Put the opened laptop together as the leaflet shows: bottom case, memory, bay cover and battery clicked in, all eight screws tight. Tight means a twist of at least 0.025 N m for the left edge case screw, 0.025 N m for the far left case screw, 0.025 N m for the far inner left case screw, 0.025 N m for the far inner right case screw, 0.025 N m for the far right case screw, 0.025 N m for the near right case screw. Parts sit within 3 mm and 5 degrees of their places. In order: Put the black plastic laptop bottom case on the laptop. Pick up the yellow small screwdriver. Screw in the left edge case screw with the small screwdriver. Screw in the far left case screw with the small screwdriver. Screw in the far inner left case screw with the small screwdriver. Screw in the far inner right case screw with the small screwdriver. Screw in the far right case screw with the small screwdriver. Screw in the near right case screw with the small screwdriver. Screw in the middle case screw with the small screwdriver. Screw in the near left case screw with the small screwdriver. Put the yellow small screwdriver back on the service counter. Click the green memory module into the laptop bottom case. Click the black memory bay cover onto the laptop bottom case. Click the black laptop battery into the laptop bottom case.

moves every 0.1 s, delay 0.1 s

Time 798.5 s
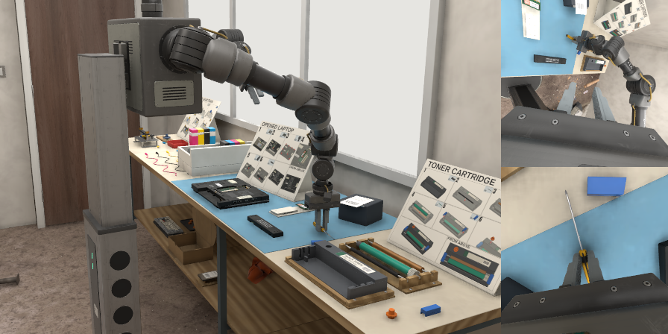C514 R558665677500600500404500472013e542551637 L505560729534571438534429438032e436522811

R500504500
R500501501500500500517
hold
hold
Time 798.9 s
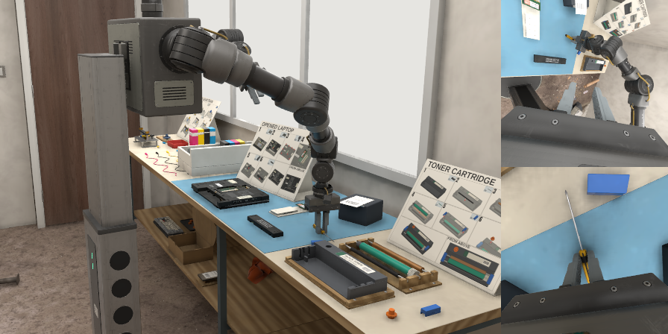C514 R558667677500600500404500472013e542553637 L505560729534571438534429438032e436522811

R500500500
hold
hold
hold
hold
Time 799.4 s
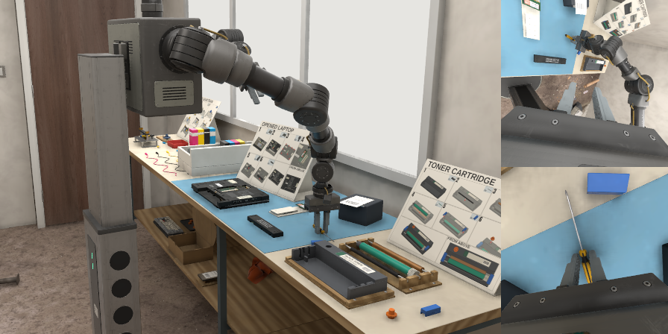C514 R558667677500600500404500472026e541553637 L505560729534571438534429438032e436522811

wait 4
R500500501
hold
hold
hold
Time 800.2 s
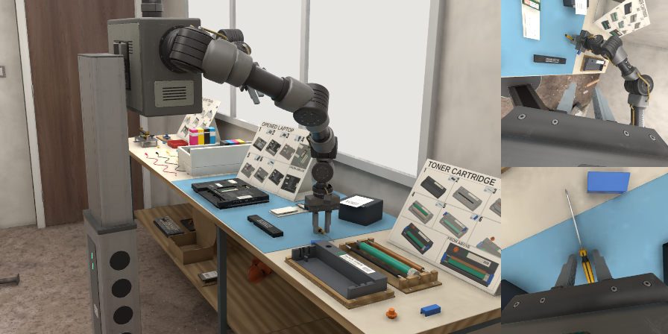C514 R558667678500600500404500472030e541553638 L505560729534571438534429438032e436522811

R500487499
R499472499
R499458498500497500500
R498450495500492501500
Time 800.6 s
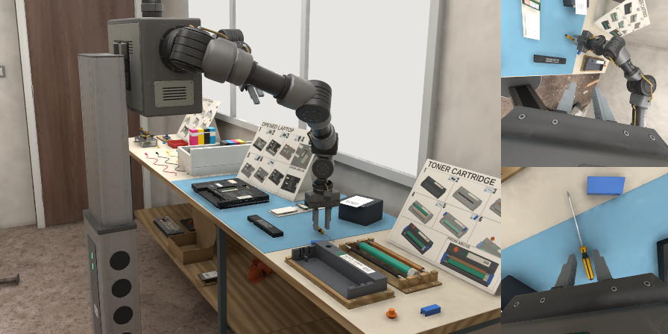C514 R558662677501600500404501472030e544549635 L505560729534571438534429438032e436522811

R497446491500483500500e518455480
R494445487500475500500e516451479
R493446484500471501500e513452479
R493446483499470501500
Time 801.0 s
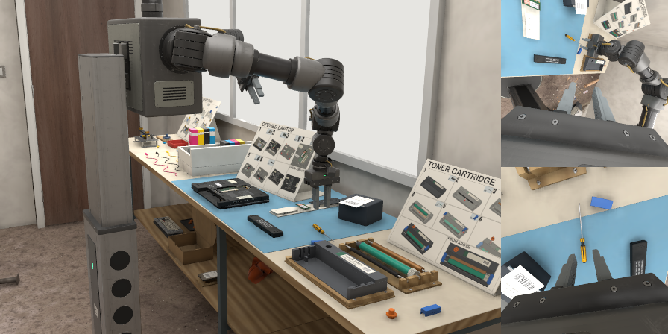C514 R556641674501600500412501452030e551532627 L505560729534571438534429438032e436522811

R493447483499469501500
R493446483500469500500
R493447483500469500500
R492447483499470501500e498454481
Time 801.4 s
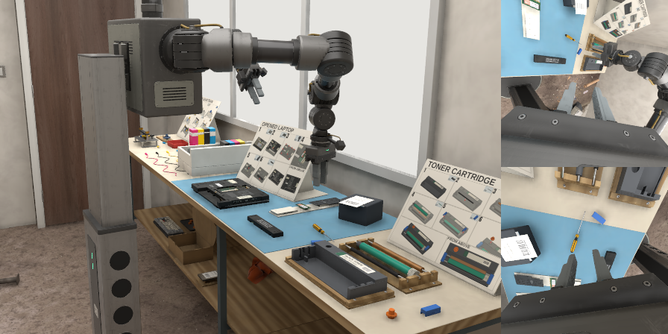C514 R554619668501600501439501420030e554514618 L505560729534571438534429438032e436522811

R492447483499470501500
R493446484499469501500
R493446484499469500500
R493446484499469500500
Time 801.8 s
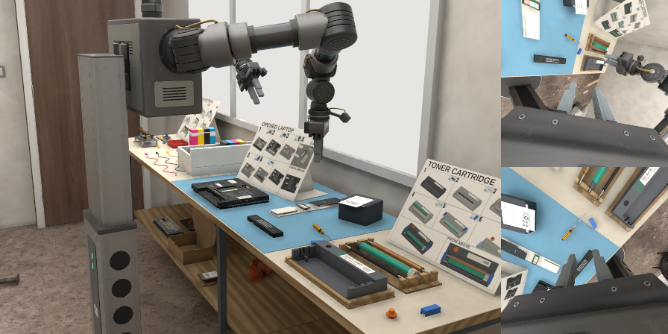C514 R551598661500600500477501403030e552496609 L505560729534571438534429438032e436522811

R493446483500469501500
R493448483500470501500e485463475
R494451484499472501500e484465479
R494457487499476500500e485470483
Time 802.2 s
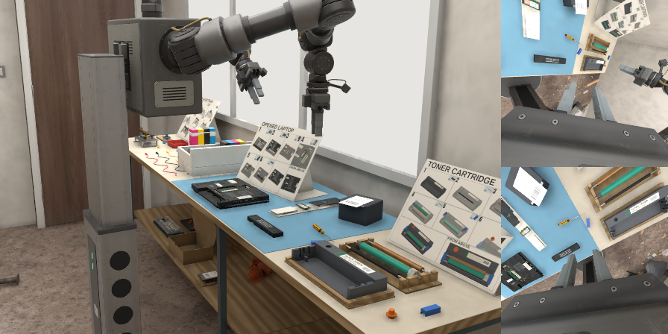C514 R548576655500600501520501402030e547481598 L505560729534571438534429438032e436522811

R495467491499481500500
R497477494500487500500
R499489496500493501500
hold
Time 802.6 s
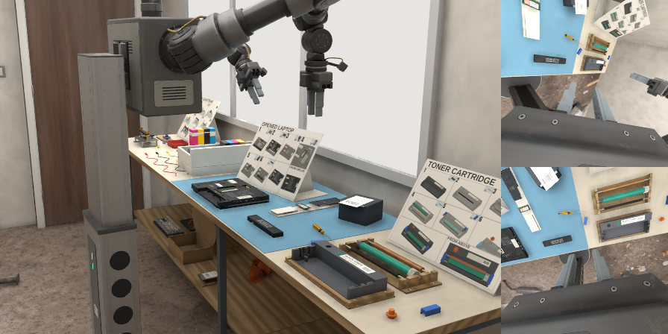C514 R546562651501600500546500411030e542472592 L505560729534571438534429438032e436522811

hold
hold
hold
hold
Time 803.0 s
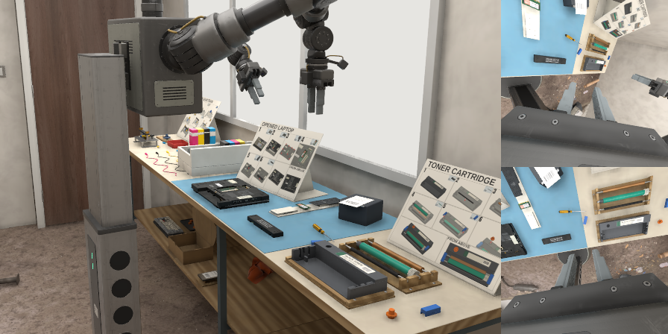C514 R546561650500600501548501412030e542472592 L506560729534571438534429438032e436522811

hold
B500500493
R500500500 B500500481
R500500499 B500500467
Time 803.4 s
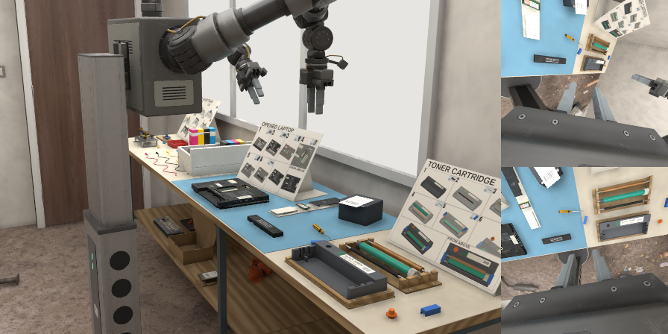C514 R546561650500600500547500412030e542472591 L506560728533571438534429438032e437522811

L501500497501501500500 B500500455
R500500496500501500500 B500500445
R500500497 B500500436
B500500430
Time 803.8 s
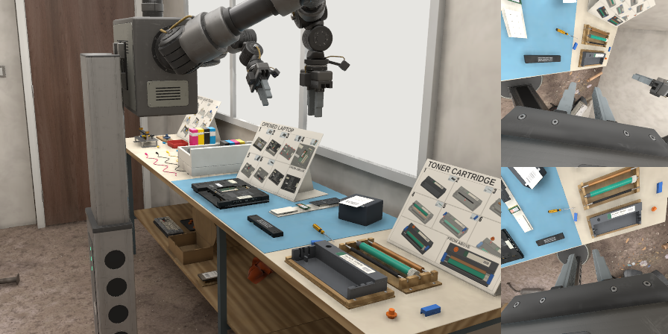C514 R543561632500600500535500406030e532471575 L514560716525571434525430433032e457522807

B500500427
B500500427
L500500500 B500500428
B500500432
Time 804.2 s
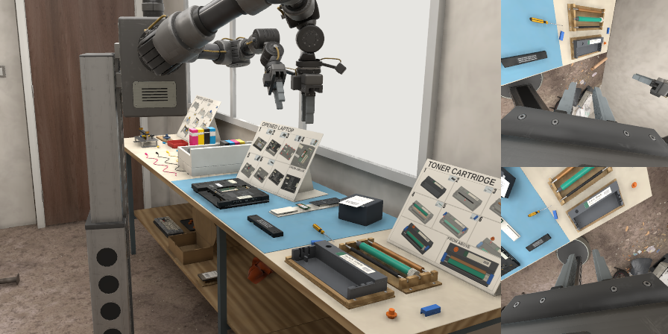C514 R534561604500600500513500401030e510471551 L524560692510571430510430429032e488522793

B500500439
B500500448
B500500459
B500500472
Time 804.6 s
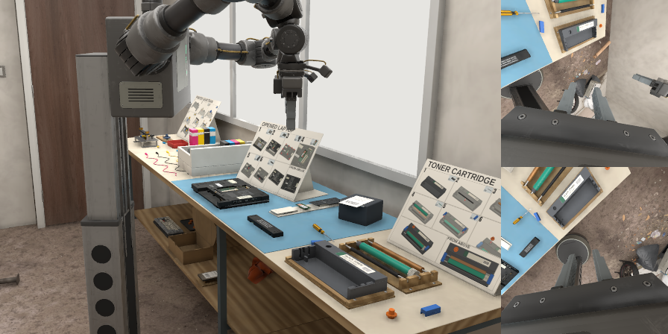C514 R521561582500600500494500400030e488472534 L528560670496571430496430429032e512522776

L500499503 B500500485
R501500503 L500499503
L500500503
hold
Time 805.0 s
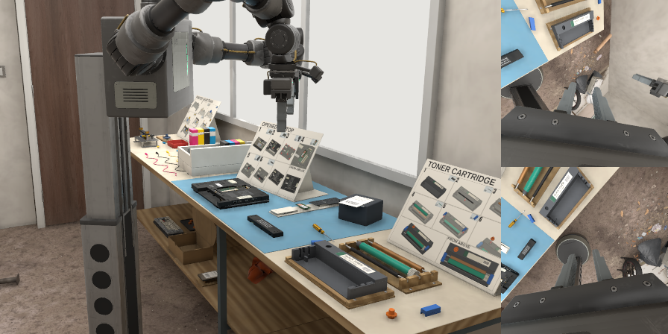C514 R516561576500600500489500401030e480472530 L528560664492571430492430429032e518522771

hold
R500500499500499500500
hold
hold
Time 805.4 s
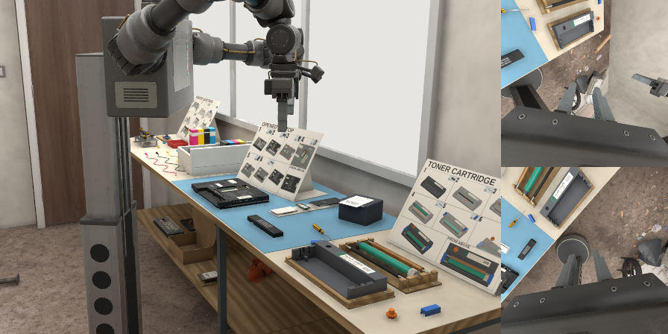C514 R517561576500600500489500401030e481472531 L528560664492571430492430429032e518522771

hold
hold
R500504500e500504500 L500504500e500504500
R500512500e500512500 L500511500e500512500
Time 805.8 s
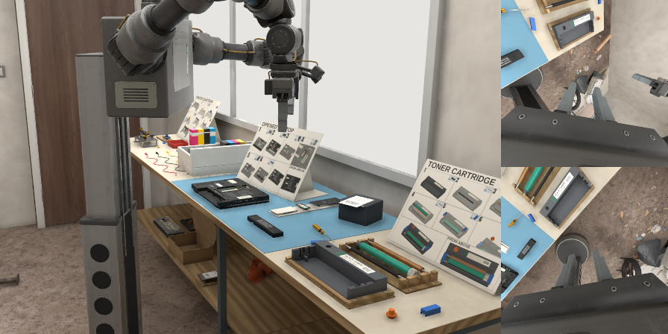C514 R517561577500600500490500401030e481472531 L528560664493571430492430429032e518522771

R500520500e500520500 L500520500e500520500
R500526500e501525500 L500526500e500525500
R500528500e502527499 L500529500e499527500
R500525500e501524499 L500526500e500524500
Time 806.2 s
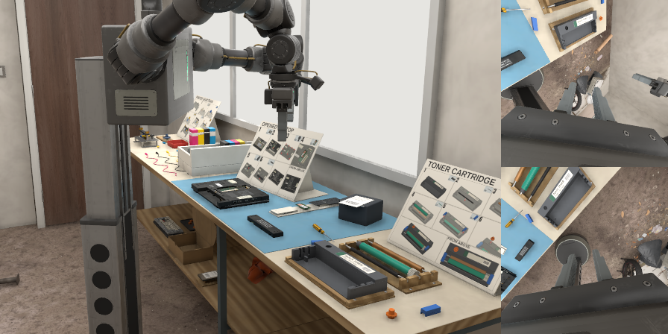C514 R517569576500600500490500401030e481479531 L528568664493571430492430429032e518529771

R500522500e500522500 L500522500e500522500
R499521500e499521500 L500520500e500521500
R499522500e500522500 L499521500e500522500
R500520500e500521500 L500521500e500521500
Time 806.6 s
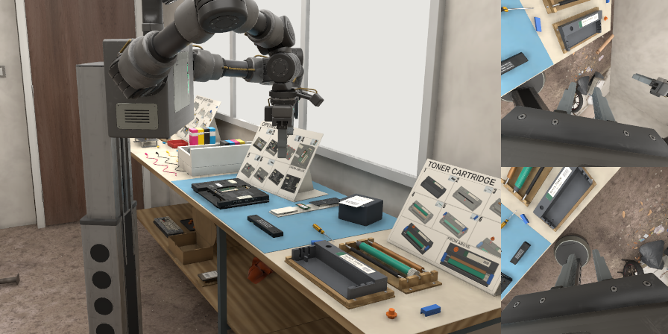C514 R517579576500600500490500401030e482488531 L528578664492571430492430429032e517539771

R500517500e498519500 L500518500e500519500
R500509500e497511501 Le501511500
Re498504501
L499499500
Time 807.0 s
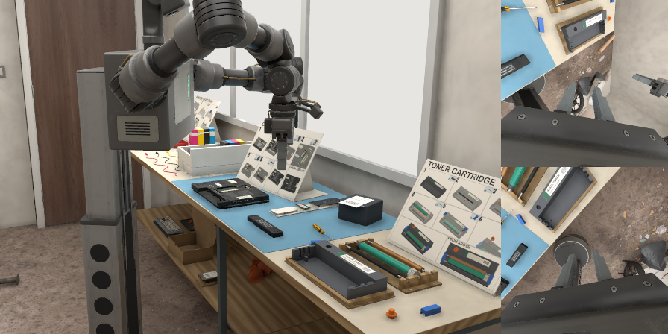C514 R517585576500600500490500401030e481495531 L528584664492571430492430429032e518546771

hold
hold
hold
L500497501500500500540
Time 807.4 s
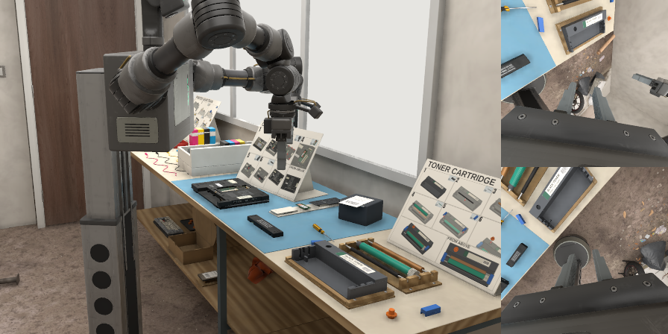C514 R517585576500600500490500401030e481495531 L528584664493571430492430429032e518546771

R500500500 L501493502500500500540
L504494507502498500540
L508500512504497500540
L512507519506495500500
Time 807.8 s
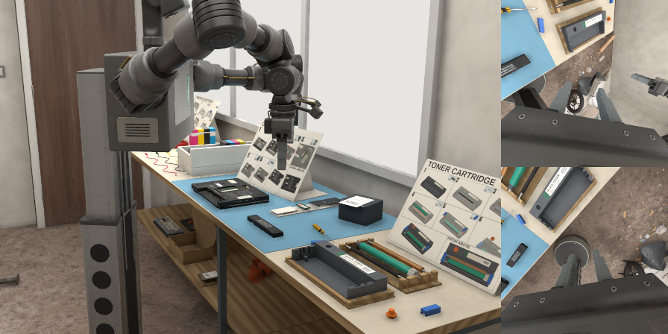C514 R517585576500600500490500401030e481495531 L529582665493572431493430429054e517544772

L516514525508494499500
L520523531510492499500
L522531536511491500500
L523536539512491501500
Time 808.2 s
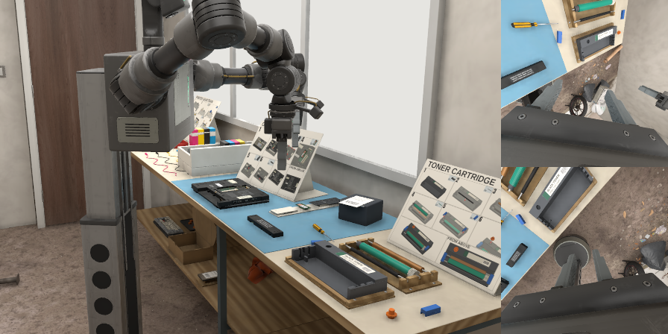C514 R517585576500600500490500401030e481495531 L535588675499579438498438421080e516543775

L522538540512491501500
L520539540513490501500
L517538540513490501500
L515538541513490501500
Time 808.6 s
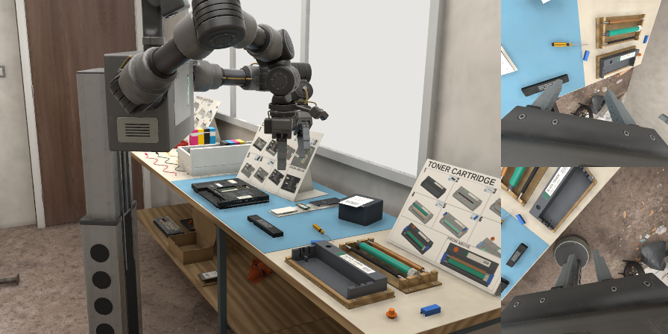C514 R517585576500600500490500401030e481495531 L544603691505588452510452413080e513545778

L512538543512490502500e495499507
L508539544512490503500e496496506
L506537543512490503500
L503537543512491503500
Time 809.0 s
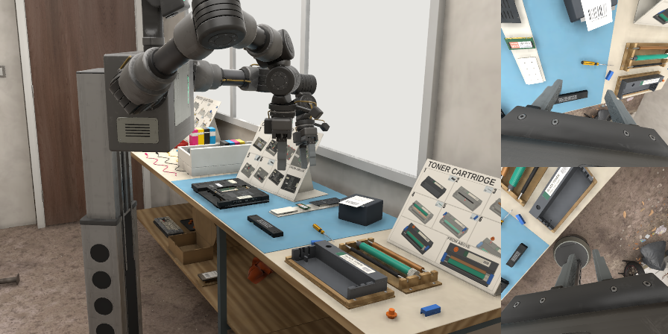C514 R517585576500600500490500401030e481495531 L549618708507595469524468408080e512546780

L500537544512491503500
L498537543512490504500
L498538542512490504500
L497538537510492504500
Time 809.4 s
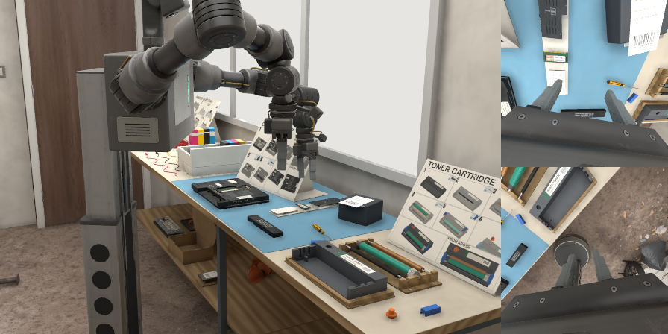C514 R517585576500600500490500401030e481495531 L549634726505599486538485409080e510550782

L498538530508493503500
L498536524506495503500
L498533517505496502500
L499527510
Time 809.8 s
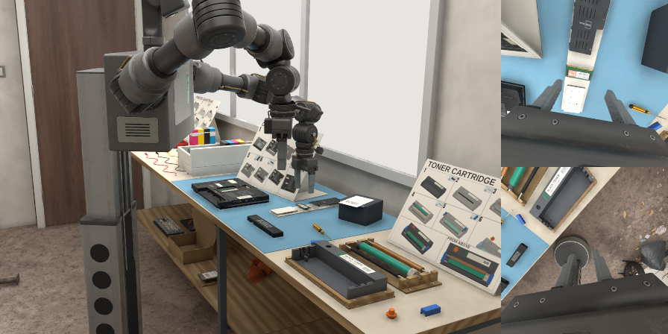C514 R517585576500600500490500401030e481495531 L548649739501600498547498412080e509557780

L499522504
L500513501
L500508500
hold
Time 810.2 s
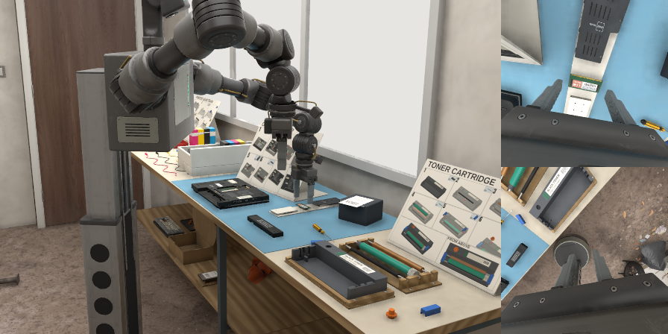C514 R517585576500600500490500401030e481495531 L548658741500600500549500413080e509562779

hold
hold
L500506500
L500513499
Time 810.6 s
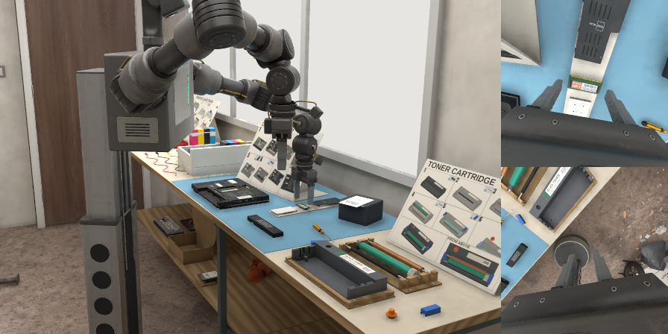C514 R517585576500600500490500401030e481495531 L548659741500600500549500413080e509562778

L500515499e503504494
L500512499e503502495
L500506500e501502498
L500503500
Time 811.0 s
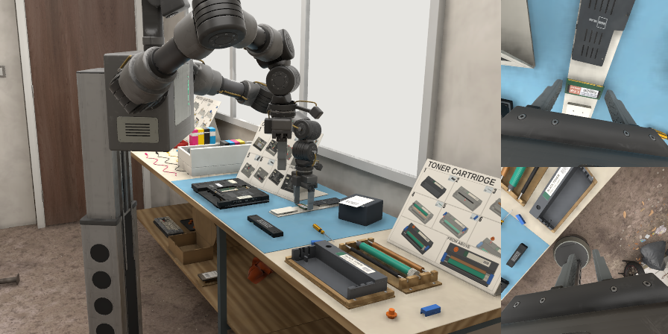C514 R517585576500600500490500401030e481495531 L548665741500600500549500413080e510564777

L500500500
L500500500500501500482
hold
L500500500500500500500
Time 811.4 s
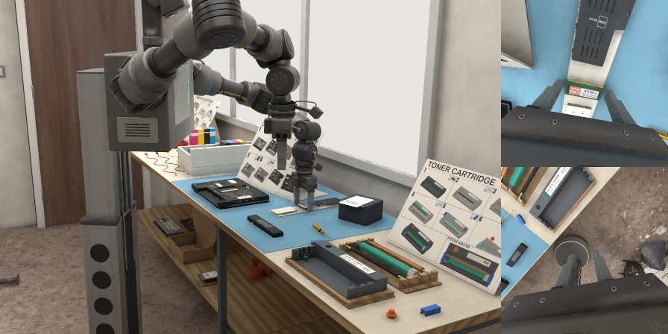C514 R517585577500600500490500401030e481495531 L548665741500600500548500412080e510564776

hold
hold
hold
L500499500500500500494
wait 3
L499496500
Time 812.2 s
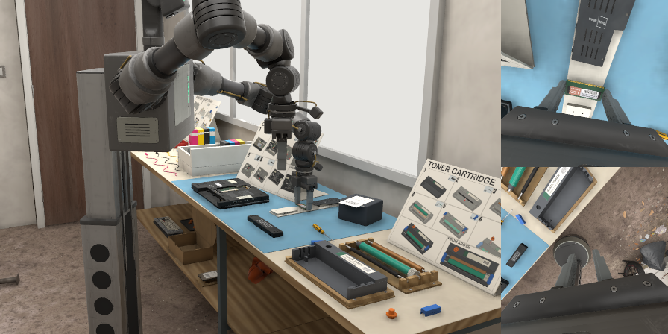C514 R517585576500600500490500401030e481495531 L548665741500600500548500412067e510564776

L499490501
L497483503500502500500
L494478507500505500500
L488475513500510500500
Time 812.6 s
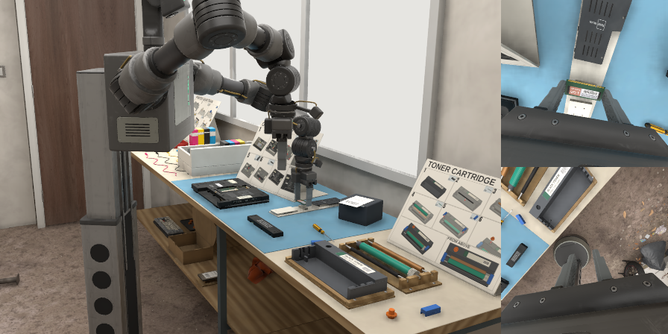C514 R517585576500600500490500401030e481495531 L548660742500600500547500411067e510562778

L483474520500514500500
L476477528500520501500
L471482534500524501500
L464489538500529501500
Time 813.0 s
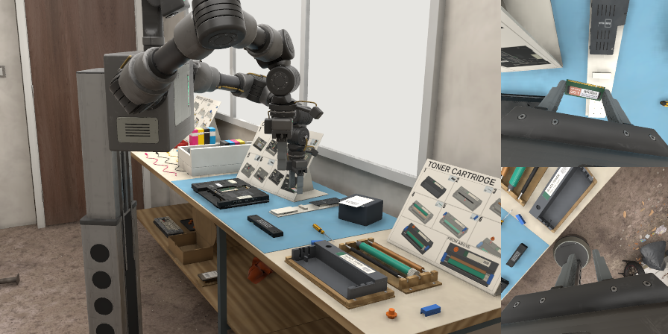C514 R517585576500600500490500401030e481495531 L540650751500600500525500403067e503555788

L460493540500531500500
L457495539500531500500
L456495536500531500500
L453495532500530501500
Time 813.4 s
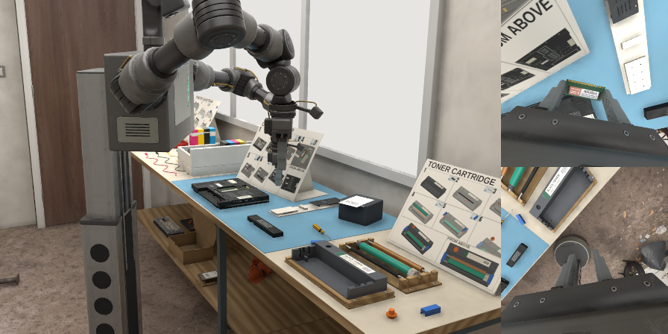C514 R517585577500600500490500401030e481495531 L524647767500600500482500402067e487550802

L451496529500529501500
L449496526500528500500
L447496523499528500500
L445496521499528500500
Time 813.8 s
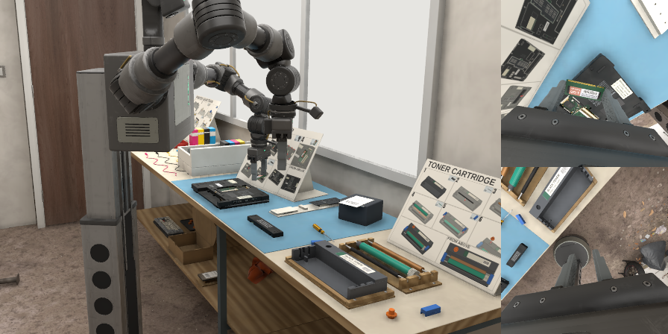C514 R517585576500600500490500401030e481495531 L504645778500600500445500417067e467546812

L445497519500527501500
L450502516500524500500
L457508513500521500500
L466513511500517500500
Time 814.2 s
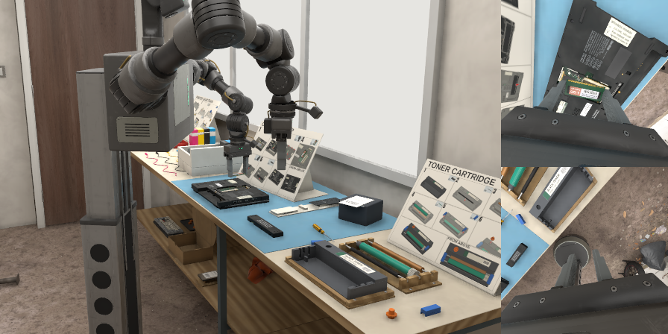C514 R517585577500600500490500401030e481495531 L482645785500600500419500442067e447540817

L474517509500513500500
L484519506500508500500
L492518503
L497514501500501500500
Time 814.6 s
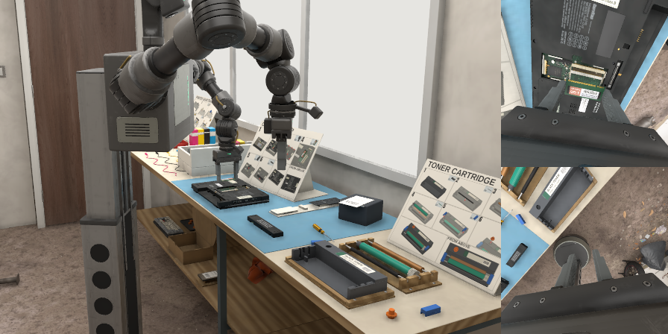C514 R517585577500600500490500401030e481495531 L473652788500600500410500455067e441538818

L499509500
hold
hold
hold
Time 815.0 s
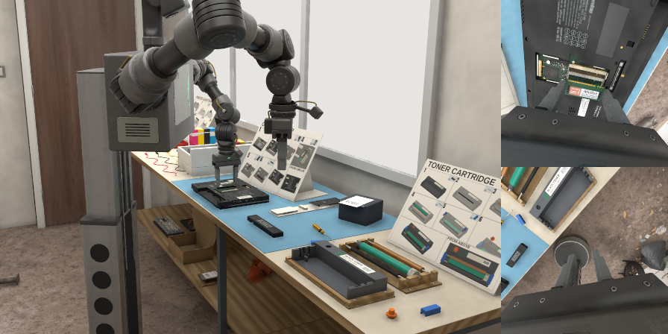C514 R517585576500600500490500401030e481495531 L473656788500600500410500456067e443539818

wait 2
L500504500
L500508500
L500509500
L500508500
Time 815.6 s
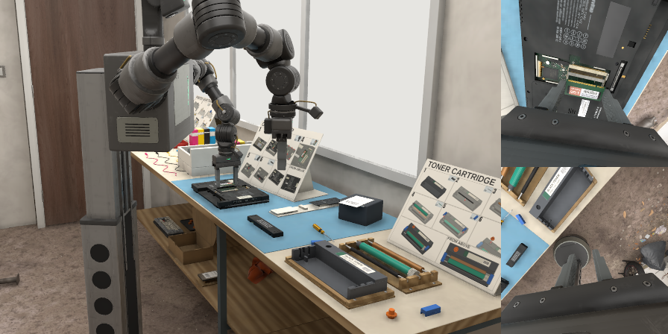C514 R517585576500600500490500401030e481495531 L473657788500600500410500456067e444540818

L500505500
L500502500
hold
hold
L500500500500500500510
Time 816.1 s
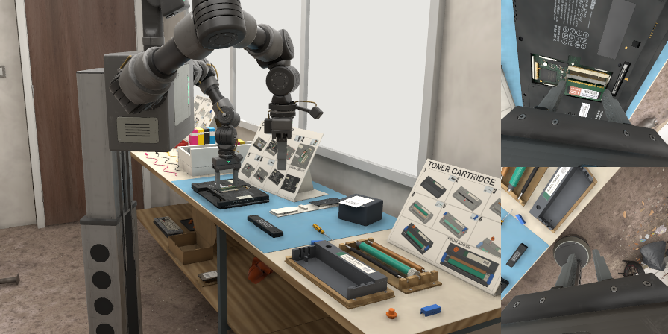C514 R517585576500600500490500401030e481495531 L473659789500600500410500456067e445541817

L501500500500500500505
hold
hold
L500499499
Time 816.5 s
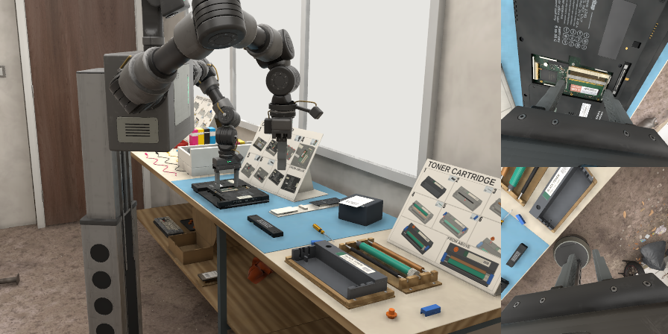C514 R517585577500600500490500401030e481495531 L473659789500600500410500456072e446541817

L499497499
L499496500
L499498501
L499500501
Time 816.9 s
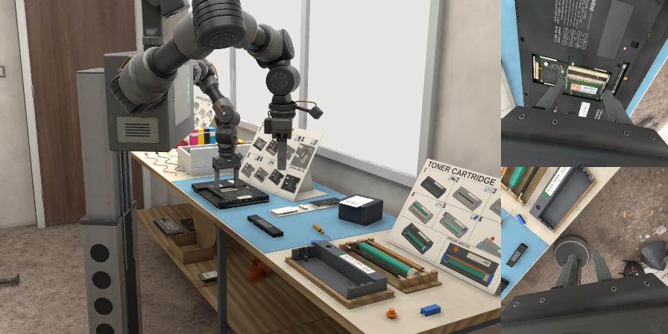C514 R517585576500600500490500401030e481495531 L473658788500600500410500456072e445541817

hold
hold
L500499500500500500460
L500499500500500500460
L500500500500500500460
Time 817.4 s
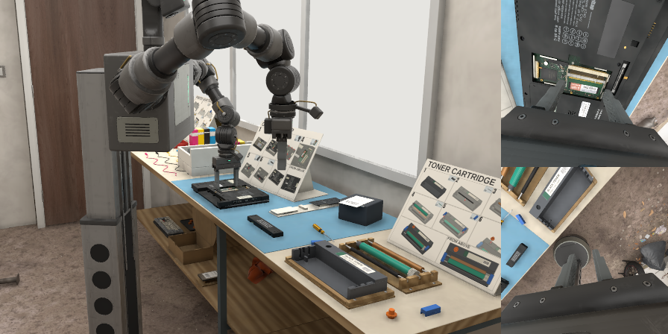C514 R517585577500600500490500401030e481495531 L473658789500600500410500456072e445540817

L500500500500500500462
hold
hold
hold
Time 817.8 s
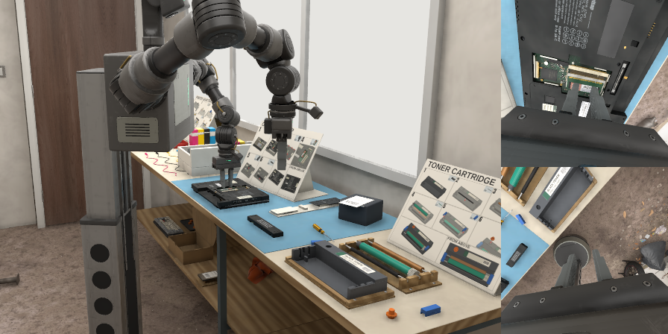C514 R517585576500600500490500401030e481495531 L473658789500600500410500456020e445540817

L499503500
L499506500
L500507500
L501506500
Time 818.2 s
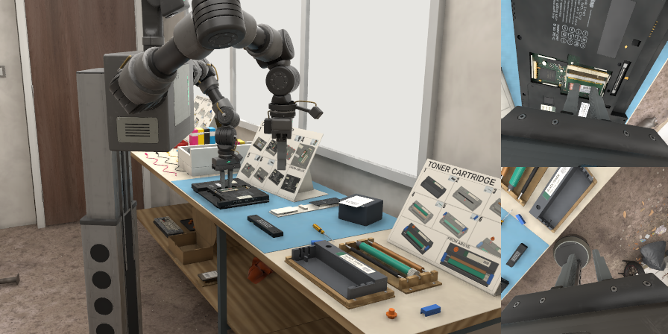C514 R517585576500600500490500401030e481495531 L472660789500600500410500456020e445541817

L500505500
L500506500
L500507500
hold
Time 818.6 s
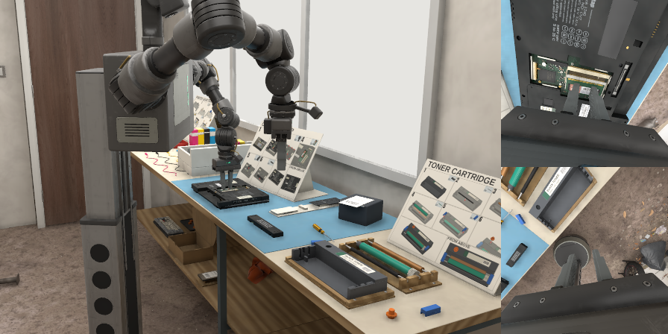C514 R517585576500600500490500401030e481495531 L473660789500600500410500456020e446541817

hold
L500509500
L500510500
hold
L500511500
hold
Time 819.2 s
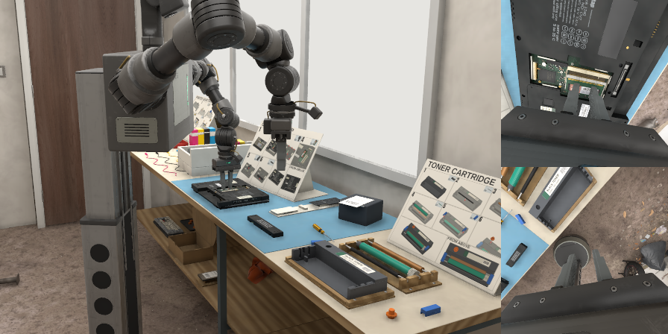C514 R517585576500600500490500401030e481495531 L473660789501600500410500456020e446541817

hold
L500508500500500501530
L500506500
L500501500
L499497500
L499491500
